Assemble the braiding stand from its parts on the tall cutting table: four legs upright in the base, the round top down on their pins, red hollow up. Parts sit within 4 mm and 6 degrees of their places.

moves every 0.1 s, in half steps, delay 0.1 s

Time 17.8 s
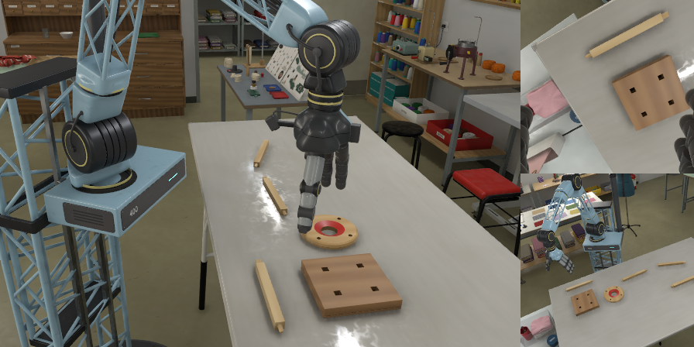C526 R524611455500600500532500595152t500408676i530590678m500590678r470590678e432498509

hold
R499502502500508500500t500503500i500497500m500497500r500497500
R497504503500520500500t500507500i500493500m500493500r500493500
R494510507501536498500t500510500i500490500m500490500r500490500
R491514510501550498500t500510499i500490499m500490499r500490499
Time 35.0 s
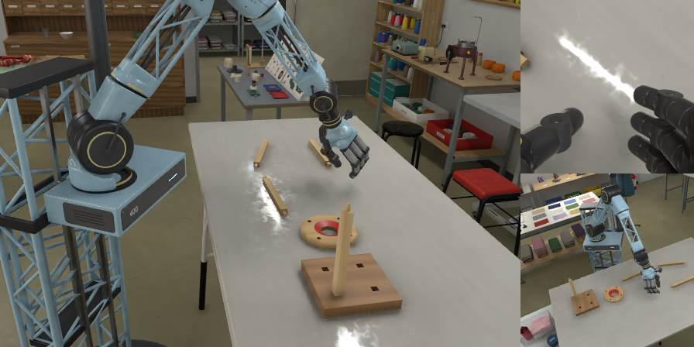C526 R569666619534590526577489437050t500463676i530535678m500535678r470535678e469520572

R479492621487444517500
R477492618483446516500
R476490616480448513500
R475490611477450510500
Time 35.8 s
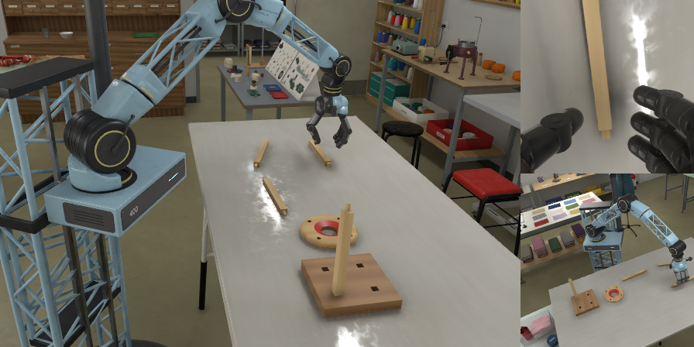C526 R559663665500600509600499508050t500463676i530535678m500535678r470535678e474540598

R487510542485482500500
R491518527492490500500
R495514511
hold
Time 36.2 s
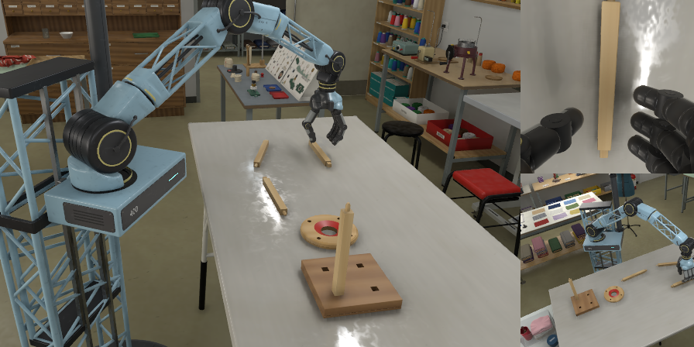C526 R557666674499600500598501519050t500463676i530535678m500535678r470535678e474549608

hold
hold
R500510500t500502500i500498500m500498500r500498500
R500520500t500505500i500494500m500495500r500495500
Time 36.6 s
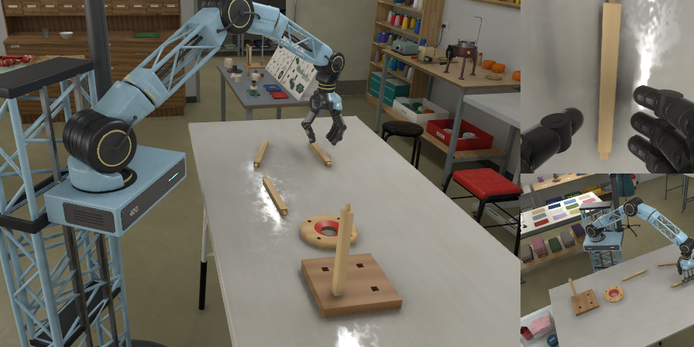C526 R557666674500600500598500519050t500463676i530535678m500535678r470535678e473549608

R498530499m500495500
R498534499t500505500i500494500m500495500r500495500
R499534498t500505500i500494500m500495500r500495500
R501532498t500505500i500494500m500495500r500495500
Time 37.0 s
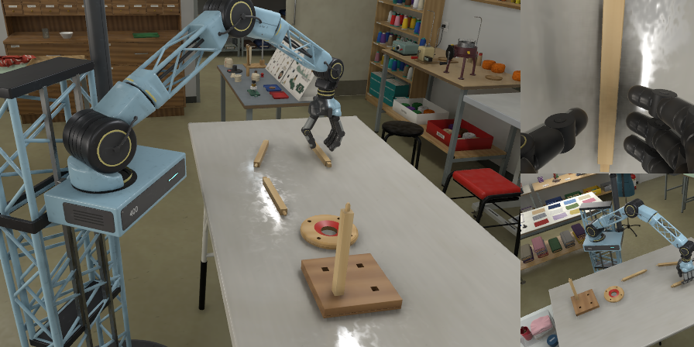C526 R556672674500600500598501519039t500468676i530529678m500530678r470530678e475552609

R501530498t500505500i500494500m500495500r500495500
R500526500t500505500i500494500m500495500r500495500
R498520499t500505500i500494500m500495500r500495500
R500512500t500505500i500494500m500495500r500495500
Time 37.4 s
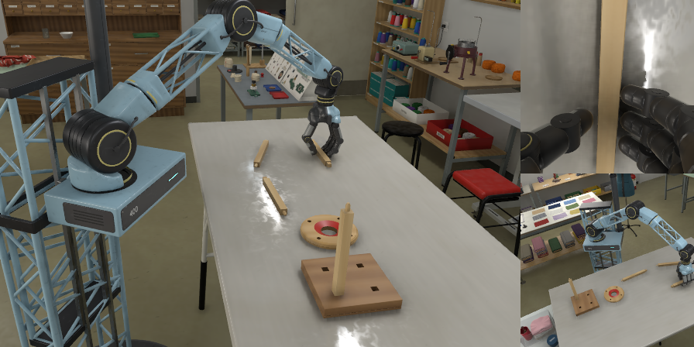C526 R556679674500600500598500519027t500473676i530522678m500524678r470524678e476555610

R500506500t500505500i500494500m500495500r500495500
Rt500502500i500494500m500495500r500495500
Rt500499500i500499499m500495500r500499500
Rt500501500i500498499m500499500
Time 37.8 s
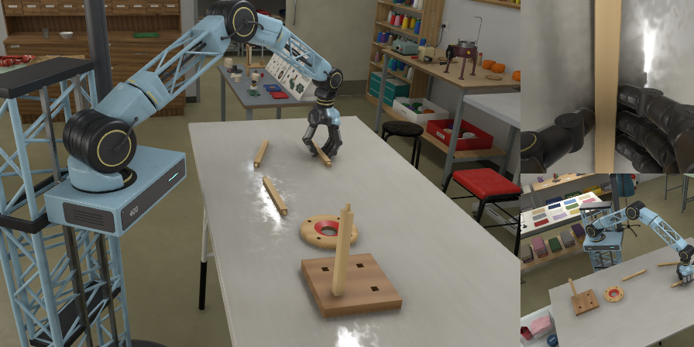C526 R556680674500600500598500519020t500476676i530517679m500519678r470519678e476555611

Rt500510497i500495498m500497499r500496499
Rt500518493i500491497m500494497r500492497
Rt500523491i500488496m500490496r500489496
Rr500489496
R501496498i500487496m500490496e494500507
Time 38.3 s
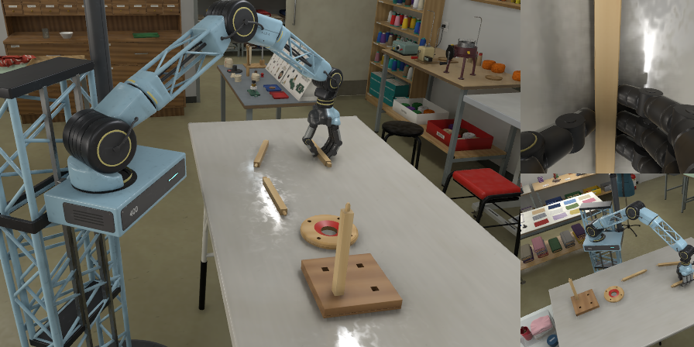C526 R556680674500600500598500519017t500478676i530517678m500518678r470519678e476555611

R502484494500498500500e491492502
R501468490498494499500i500487495m500489496e493482494
R506450469496488499500
R508440446492478500500
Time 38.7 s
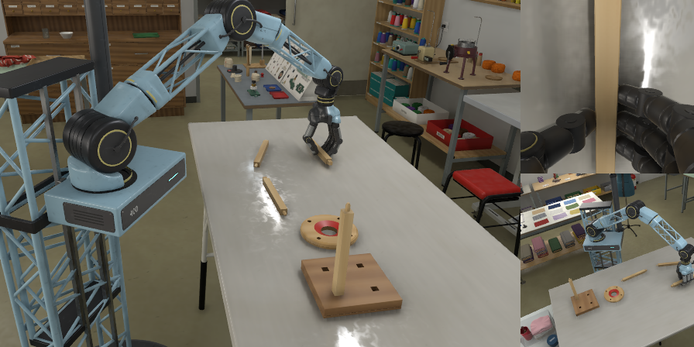C526 R557677673500600500598500521017t500478676i530517679m500518678r470519678e475554611

R511438418487468501500
R512440400483460502500
R511452385478454505500
R510462383474452506500
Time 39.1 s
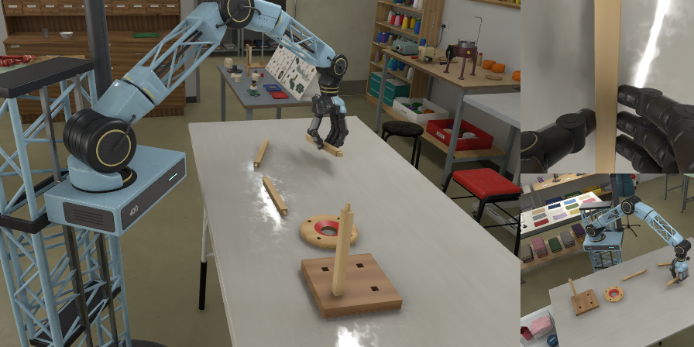C526 R559665657501600492591503541016t500478676i530516679m500518678r470519678e474543603

R511474381469452506500
R509482378467452508500
R510488376466454512500
R510492374463456513500
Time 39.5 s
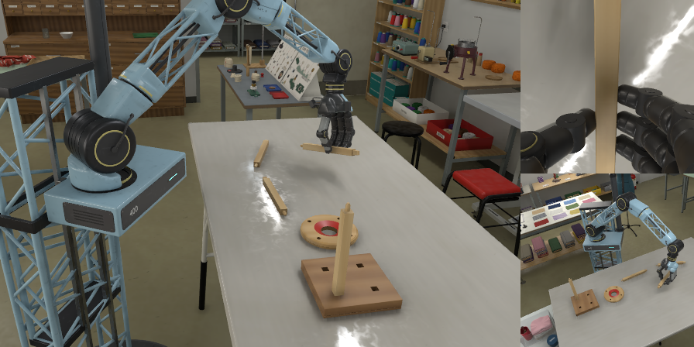C526 R561658632503596473571517568016t500478676i530516679m500518678r470519678e473536596

R510492374462456517500e500496494
R508492376462456519500
R505492377461458521500
R508492376460460525500
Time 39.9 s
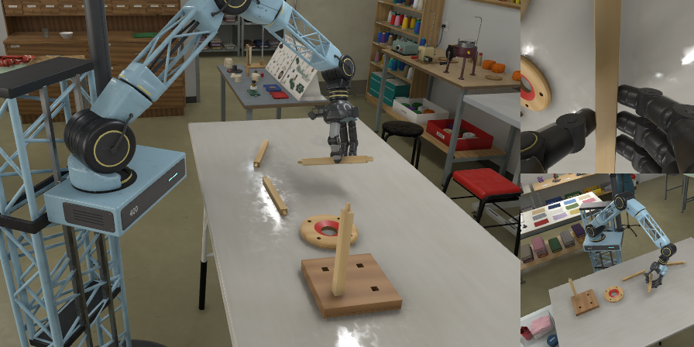C526 R562656605504587452543542580016t500478676i530516679m500518678r470519678e473534593

R506492375462462527500
R506492375463462530500
R506490375462464534500
R506490375462466535500
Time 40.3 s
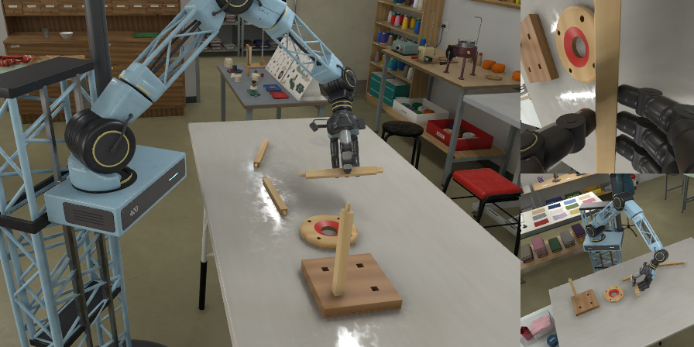C526 R563654579505573432510567573016t500478676i530516679m500518678r470519678e475534590

R504492373461468537500
R502490372463468540500
R502490374462470544500
R502490374461472546500
